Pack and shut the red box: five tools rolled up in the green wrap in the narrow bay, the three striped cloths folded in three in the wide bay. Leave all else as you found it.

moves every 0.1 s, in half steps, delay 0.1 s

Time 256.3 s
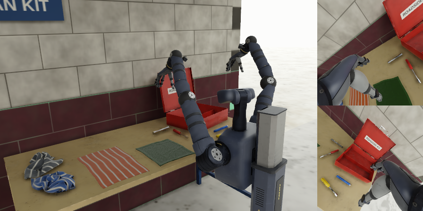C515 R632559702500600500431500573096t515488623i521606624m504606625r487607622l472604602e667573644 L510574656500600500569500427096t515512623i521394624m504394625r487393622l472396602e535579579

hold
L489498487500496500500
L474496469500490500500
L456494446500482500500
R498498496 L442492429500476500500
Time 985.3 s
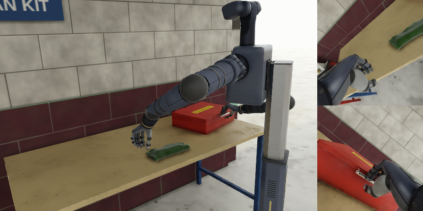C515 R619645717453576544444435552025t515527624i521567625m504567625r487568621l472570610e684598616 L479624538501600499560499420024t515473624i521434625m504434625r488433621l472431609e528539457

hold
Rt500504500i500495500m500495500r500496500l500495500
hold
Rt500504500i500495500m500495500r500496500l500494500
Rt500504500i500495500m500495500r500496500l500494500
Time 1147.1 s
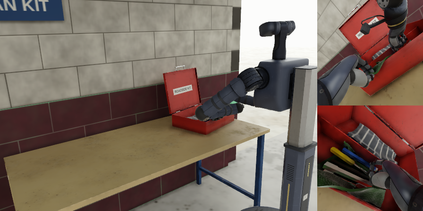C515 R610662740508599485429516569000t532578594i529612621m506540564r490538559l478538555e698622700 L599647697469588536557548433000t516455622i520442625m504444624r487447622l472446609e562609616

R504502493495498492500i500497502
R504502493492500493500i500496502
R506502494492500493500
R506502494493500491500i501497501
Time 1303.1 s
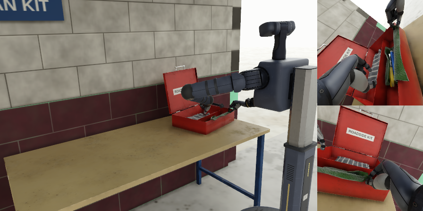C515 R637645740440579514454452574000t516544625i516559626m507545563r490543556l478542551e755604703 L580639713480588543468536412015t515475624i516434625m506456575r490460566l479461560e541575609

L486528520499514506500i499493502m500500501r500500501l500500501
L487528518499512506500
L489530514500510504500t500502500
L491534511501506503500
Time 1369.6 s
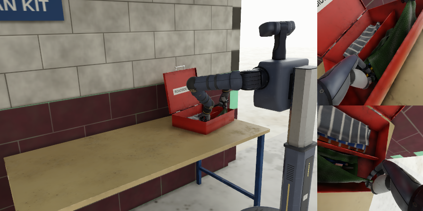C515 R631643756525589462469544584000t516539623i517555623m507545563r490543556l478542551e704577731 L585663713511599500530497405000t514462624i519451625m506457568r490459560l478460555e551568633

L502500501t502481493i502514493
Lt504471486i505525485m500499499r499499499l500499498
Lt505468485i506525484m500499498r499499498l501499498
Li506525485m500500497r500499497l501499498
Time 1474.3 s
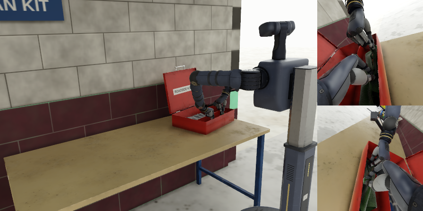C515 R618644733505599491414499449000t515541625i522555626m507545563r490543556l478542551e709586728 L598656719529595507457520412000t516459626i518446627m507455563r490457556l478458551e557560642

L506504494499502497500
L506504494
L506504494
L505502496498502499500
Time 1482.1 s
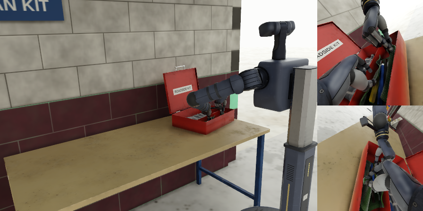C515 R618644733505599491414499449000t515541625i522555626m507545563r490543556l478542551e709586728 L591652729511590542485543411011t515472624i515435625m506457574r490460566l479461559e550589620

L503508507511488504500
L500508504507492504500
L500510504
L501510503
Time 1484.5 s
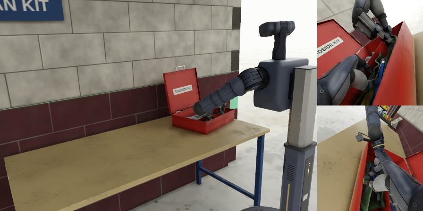C515 R618644733505599491414499449000t515541625i522555626m507545563r490543556l478542551e709586728 L591661737505588547490548413013t515473625i515435625m506457574r490460566l479461559e560603622

L500496507t500499499
L501498503t500498500
hold
hold
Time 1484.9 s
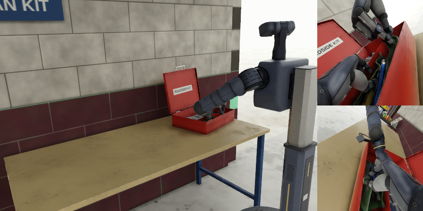C515 R618644733505599491414499449000t515541625i522555626m507545563r490543556l478542551e709586728 L592660738505588547490548413012t515473624i515435625m506457574r490460566l479461559e560603623

hold
hold
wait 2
Lt500497500i500501500
Lt499494500i500504501
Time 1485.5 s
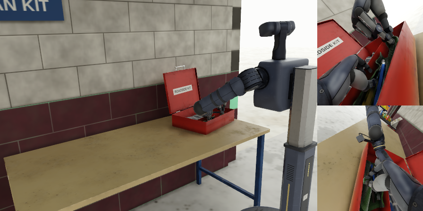C515 R618644733505599491414499449000t515541625i522555626m507545563r490543556l478542551e709586728 L592660738505588548490548413012t516472625i515435625m506457574r490460566l479461559e560603623

hold
Lt500494500i501506500
Lt500495500i501508500
Lt500495500i501507500
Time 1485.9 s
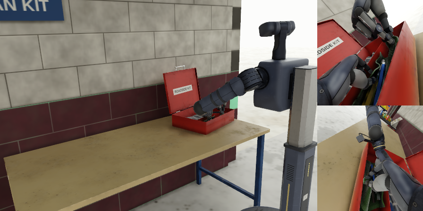C515 R618644733505599491414499449000t515541625i522555626m507545563r490543556l478542551e709586728 L592660738505588547490548413002t515465625i516440626m506457574r490460566l479461559e560603623

Lt500495499i501507499
Lt500494499i501507498
Li501507498
Lt500497500i500504499
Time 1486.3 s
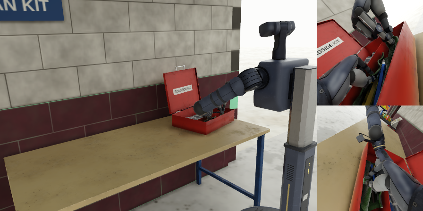C515 R618644733505599491414499449000t515541625i522555626m507545563r490543556l478542551e709586728 L592660738505588547490548413000t515462625i516445626m506457574r490460566l479461559e560603623

Lt500492497i501509497m500500499
Lt501485495i503516494m500500497r500500497l501499498
Lt502480492i504522491
Lm500500497r500500497l501500497
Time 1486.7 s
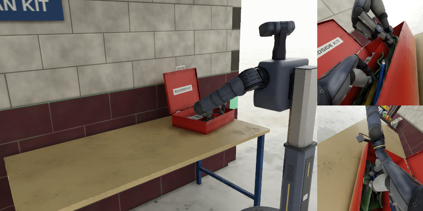C515 R618644733505599491414499449000t515541625i522555626m507545563r490543556l478542551e709586728 L592660738505588547490548413000t516462625i517446626m506457572r490460564l479461558e560603623

Lm500500497r500500497l500500498
Lm500500497l500500498
Lm500500497r500500497l500500498
Lm500500497l501499498
Lm500500497r500499497l501499498
Lm500500497l500499498
Ll500500498
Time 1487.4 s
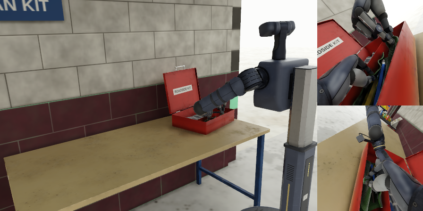C515 R618644733505599491414499449000t515541625i522555626m507545563r490543556l478542551e709586728 L592660738505588548490548413000t516462625i517446626m507456565r490460558l479460553e560603623

Lm500499498r499499498l500499498
R503500499 L501496498l500499499
R503500499499500502500 L503492495m500499499r500499499
R503502499498500503500 L504490493500502500500r500498499
R503502499497500505500 L506490494
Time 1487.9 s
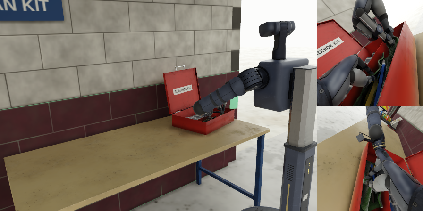C515 R618644733504599490414499449000t515541625i522555626m507545563r490543556l478542551e709587728 L592660737505588547490548413000t516462625i517446626m507455563r490458556l478458551e560603623

R503502499497500505500 L505490496
R502502501498500503500 L504492493500502500500
R503502499498500503500 L504490493
R503502499498500503500 L504490493
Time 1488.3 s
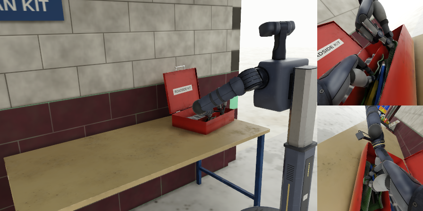C515 R618645734501599489414495449000t515541625i522555626m507545563r490543556l478542551e710588728 L593658736505588547489548413000t516462625i517446626m507455563r490457556l478458551e558601622

R503502499496500502500 L504490493500502500500
R503502499496500502500 L506490494
R503502499497500505500 L505490496
L504490493500502500500
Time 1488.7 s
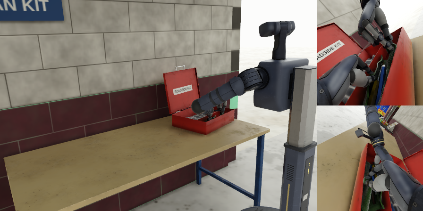C515 R618645733499599486414492449000t515541625i522555626m507545563r490543556l478542551e711589727 L594656735506588547488548413000t516462625i517446626m507455563r490457556l478458551e557600621

R504502500498500503500 L505490491
R504502500498500503500 L503490490500502500500
R504502500496500502500 L504490493
R504504500496500502500 L504490493500502500500
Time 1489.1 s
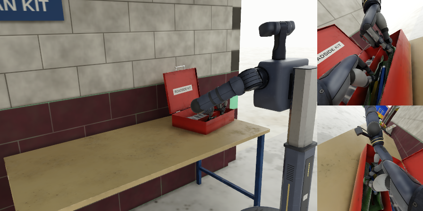C515 R619645734495599485415488449000t515541625i522555626m507545563r490543556l478542551e712590727 L594654733507588547487548413000t516462625i517446626m507455563r490457556l478458551e555599620

R503504499498500503500 L504490493
R503502499498498503500 L504490493498502499500
R504502500498498503500 L505490491497504501500
R504502500498500503500 L503490490
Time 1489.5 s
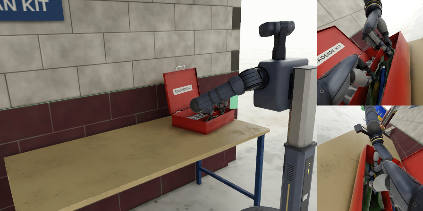C515 R619645734493598482415485449000t515541625i522555626m507545563r490543556l478542551e712591726 L595652732508588547486547413000t516462625i517446626m507455563r490457556l478458551e554597620

R504502500498500503500 L502490492500502500500
R504502500498500503500 L505490491500502500500
R504504500496500502500 L505490491
R504502500496500502500 L505490491498502499500
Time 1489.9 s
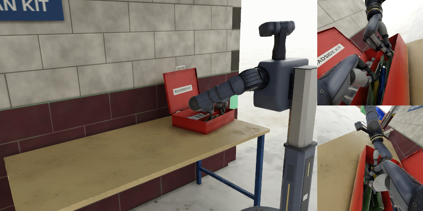C515 R619646734490598481416482450000t515541625i522555626m507545563r490543556l478542551e713592726 L596650730508588546484547413000t516462625i517446626m507455563r490457556l478458551e552595619

R503500499
hold
hold
hold
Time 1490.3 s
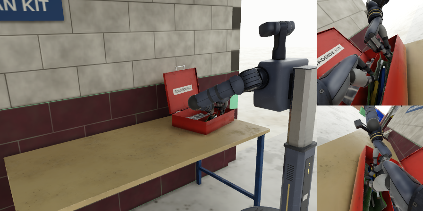C515 R619646734489597479416480450000t515541625i522555626m507545563r490543556l478542551e713592726 L596649729509589545484546413000t516462625i517446626m507455563r490457556l478458551e552593619

hold
hold
hold
hold
L501498498
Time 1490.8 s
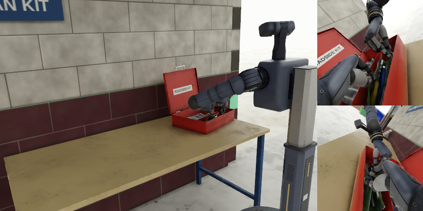C515 R619646734489597479416480450000t515541625i522555626m507545563r490543556l478542551e713592726 L596649729509589545484546413000t516462625i517446626m507455563r490457556l478458551e552593619

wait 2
R503500499499500502500 L503496499502500501500
R504500500497500505500 L507494500504500500500
R504500500496500507500 L512494500504500500500
R503500502497500505500 L512496500504500500500e503506499
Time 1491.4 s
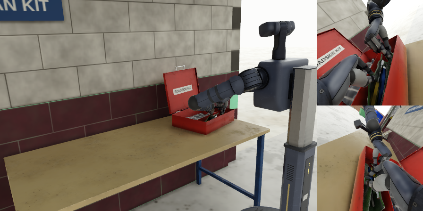C515 R619646734487597478416478450000t515541625i522555626m507545563r490543556l478542551e713593725 L597649730509588547484547413000t516462625i517446626m507455563r490457556l478458551e552594619

R503500502497500505500 L512496500505500499500
R503498502494500506500 L509496501505500499500
R505498503495500504500 L509496501
R503500502497500505500 L512494500504500500500
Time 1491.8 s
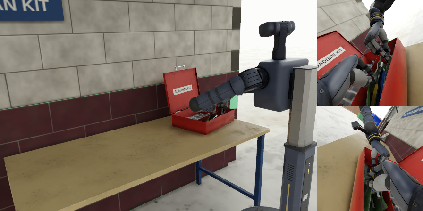C515 R620646735483595475417473451000t515541625i522555626m507545563r490543556l478542551e714595725 L599648730509586550484550415000t516462625i517446626m507455563r490457556l478458551e553597618

R503500502496502507500 L512494500505500499500
R503500502496502507500 L510496499505500499500
R503498502497500505500 L509496501
R502498501497500505500 L511494502504500500500
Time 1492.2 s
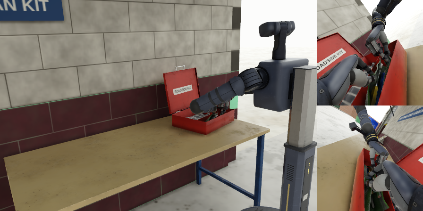C515 R620646735479594473418468453000t515541625i522555626m507545563r490543556l478542551e715596724 L601647730510585552484553417000t516462625i517446626m507455563r490457556l478458551e554600617

R502500501495500504500 L511496502505500499500
R503500502495500504500 L510498499505500499500
R502498501497500505500
L503498499
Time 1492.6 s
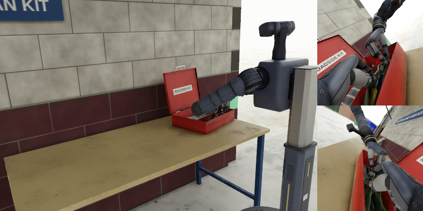C515 R620646736476592470419464454000t515541625i522555626m507545563r490543556l478542551e715597723 L603646731510583555485556419000t516462625i517446626m507455563r490457556l478458551e556603616

hold
hold
hold
hold
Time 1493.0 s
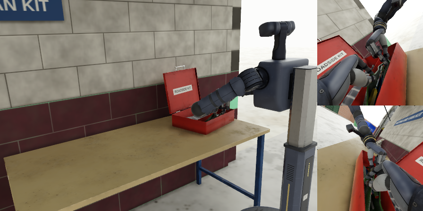C515 R620646736474592469420462454000t515541625i522555626m507545563r490543556l478542551e715598723 L603646731510582556485557419000t516462625i517446626m507455563r490457556l478458551e556603616

hold
R503500499
hold
L501498498500502500500
L502496497
L505496496500502500500
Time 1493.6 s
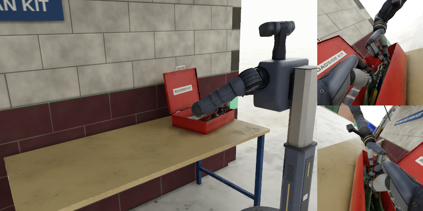C515 R620646736474592469420462454000t515541625i522555626m507545563r490543556l478542551e715598723 L603646731510582556484557419000t516462625i517446626m507455563r490457556l478458551e556603616

L506496494499504497500
L506494494
L506494494501504498500
L504496493
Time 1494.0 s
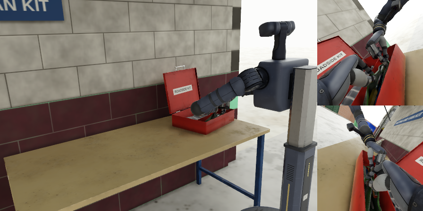C515 R620646736474592469420462454000t515541625i522555626m507545563r490543556l478542551e715598723 L604645730512583555483556419000t516462625i517446626m507455563r490457556l478458551e555602616

L503496495498502499500
L503494495498504499500
R500498500 L503494495499504497500
L504494493
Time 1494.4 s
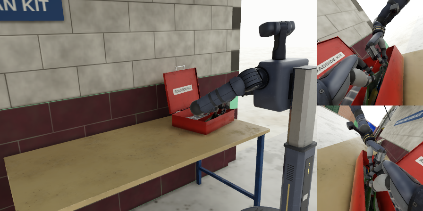C515 R620646736474592469420462454000t515541625i522555626m507545563r490543556l478542551e715598723 L605644729515583554482556419000t516462625i517446626m507455563r490457556l478458551e554600615

L506494494501502498500
L505494496501504498500
L503494495
L502496497
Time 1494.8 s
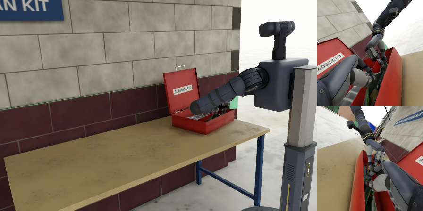C515 R620646736475592469420462454000t515541625i522555626m507545563r490543556l478542551e715598723 L606644728517582554481557420000t516462625i517446626m507455563r490457556l478458551e554600615

L504496498498502499500
hold
L501498498
hold
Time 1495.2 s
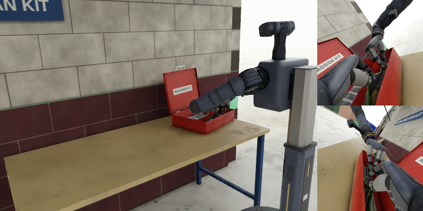C515 R620646736474592469420462454000t515541625i522555626m507545563r490543556l478542551e715598723 L606643728518583553481556420000t516462625i517446626m507455563r490457556l478458551e553599615

hold
hold
hold
hold
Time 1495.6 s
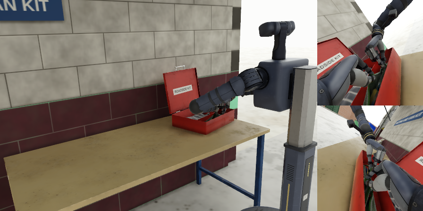C515 R620646736474592469420462454000t515541625i522555626m507545563r490543556l478542551e715598723 L606643728518583553481556420000t516462625i517446626m507455563r490457556l478458551e553599615

L502496497
hold
L504496498500502500500
L505494496
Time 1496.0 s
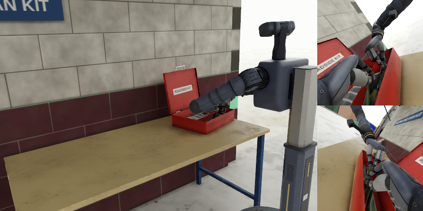C515 R620646736474592469420462454000t515541625i522555626m507545563r490543556l478542551e715598723 L606643727518583553481556420000t516462625i517446626m507455563r490457556l478458551e553599615

L505494496501502498500
L503494495501502498500
L503494495
L505494496498502499500
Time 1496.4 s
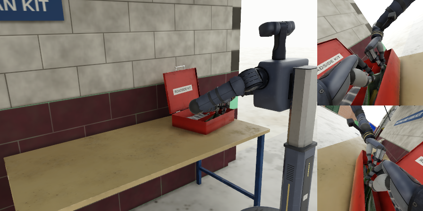C515 R620646736474592469420462454000t515541625i522555626m507545563r490543556l478542551e715598723 L607642727520582553480557420000t516462625i517446626m507455563r490457556l478458551e552598615

L505494496498504499500
L505494496
L505494496501502498500
L505494496501502498500
